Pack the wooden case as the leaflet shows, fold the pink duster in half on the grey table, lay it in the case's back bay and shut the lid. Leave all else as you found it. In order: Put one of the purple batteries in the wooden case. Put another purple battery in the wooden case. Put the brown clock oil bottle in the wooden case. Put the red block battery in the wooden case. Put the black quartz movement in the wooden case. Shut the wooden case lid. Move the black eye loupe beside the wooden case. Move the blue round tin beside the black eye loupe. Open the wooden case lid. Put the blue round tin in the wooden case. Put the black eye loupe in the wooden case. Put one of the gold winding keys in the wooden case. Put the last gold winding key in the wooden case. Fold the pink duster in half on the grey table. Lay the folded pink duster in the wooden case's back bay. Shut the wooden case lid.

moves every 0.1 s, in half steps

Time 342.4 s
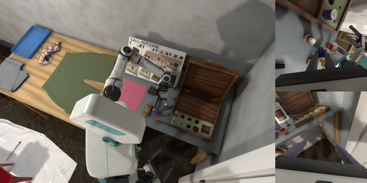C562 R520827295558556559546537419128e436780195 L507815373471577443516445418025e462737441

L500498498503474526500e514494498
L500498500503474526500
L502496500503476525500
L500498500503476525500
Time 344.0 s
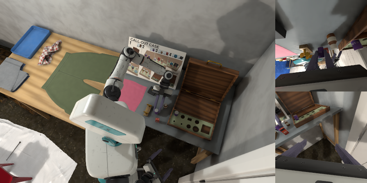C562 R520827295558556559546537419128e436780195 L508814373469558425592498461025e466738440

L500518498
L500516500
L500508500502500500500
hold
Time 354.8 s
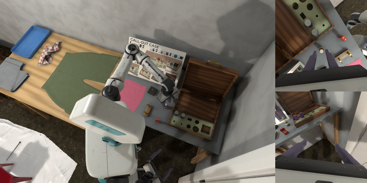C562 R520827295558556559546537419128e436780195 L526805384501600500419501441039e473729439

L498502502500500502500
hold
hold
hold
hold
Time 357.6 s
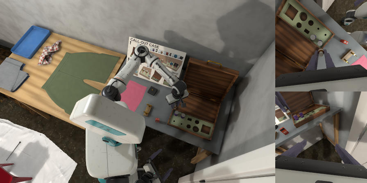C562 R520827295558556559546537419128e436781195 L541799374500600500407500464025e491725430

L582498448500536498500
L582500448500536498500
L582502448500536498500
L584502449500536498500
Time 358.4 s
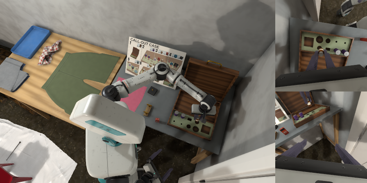C562 R520827295558556559546537419128e436781195 L574801353499600501401499515025e516728399

L508544499e503520494
L500524502500500498500
hold
hold
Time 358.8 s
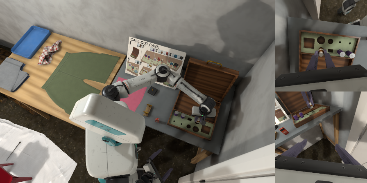C562 R520827295558556559546537419128e436780195 L575807352501600500401500516025e517730399

hold
hold
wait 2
L500512502
L502526504498500502500
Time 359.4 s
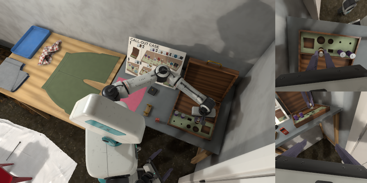C562 R520826295558556559546537419128e436780195 L575809353500600500401500516025e517731399

L500528502
L500522500
L500518500
L500516500
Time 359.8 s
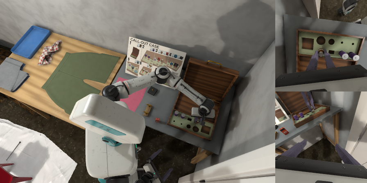C562 R520827295558556559546537419128e436780195 L576814353500600499401500516025e517734398

hold
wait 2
L500500500500500500513
hold
hold
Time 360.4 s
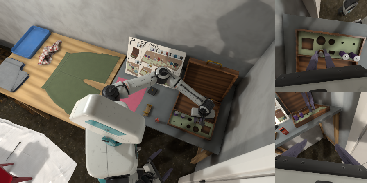C562 R520827295558556559546537419128e436780195 L576815353500600500401500516025e517735398

hold
hold
hold
L500486500
L500462500
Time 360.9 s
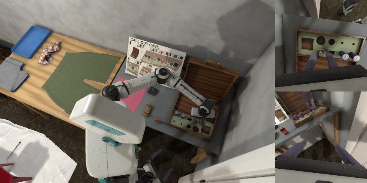C562 R520827295558556559546537419128e436780195 L575813353500600500401500516038e517734398

L482448502
L449454505
L425470508e470474557
L410486511
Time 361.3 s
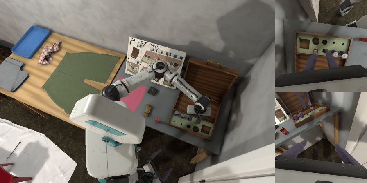C562 R520827295558556559546537419128e436780195 L566804354501600500401501516038e512729407

L402498510500502502500
L401502508
L400502509
L398502509
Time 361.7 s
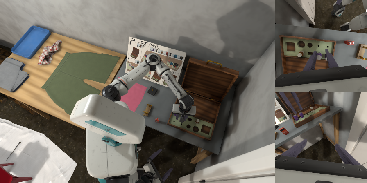C562 R520826295558556559546537419128e436781195 L545804356501600500401501517038e503728419

L400502509502502502500e462494540
L401502508
L401500508
L402502510
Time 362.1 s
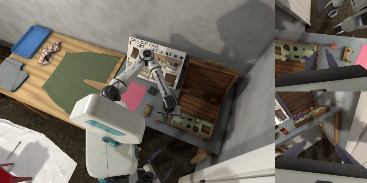C562 R520827295558556559546537419128e436780195 L523804358501600500402501518038e495728427

L417506507
L439514506
L463514504
hold
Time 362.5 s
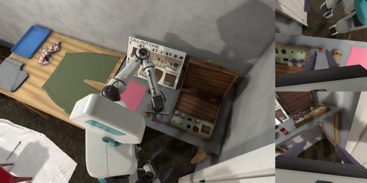C562 R520827295558556559546537419128e436780195 L509806359501600500402501518038e489729431

hold
hold
hold
hold
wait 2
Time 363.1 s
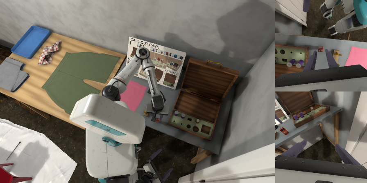C562 R520827295558556559546537419128e436780195 L509806359500600500402500518038e489730431

L500520498500502500500
L498540496498504500500
L500546496e502516498
L500540498
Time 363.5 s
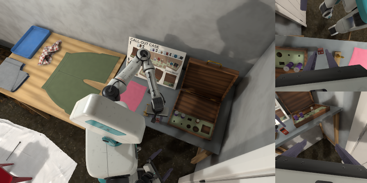C562 R520826295558556559546537419128e436780195 L509813358500600500402500519038e490732430

L500522498
L500506500
L500500500
L500500500
L500500500500500500462
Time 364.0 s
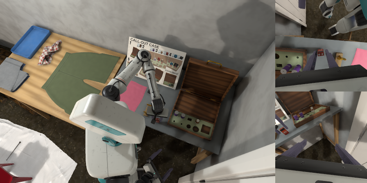C562 R520827295558556559546537419128e436780195 L509816358500600499402500519038e490734430

hold
hold
hold
hold
hold
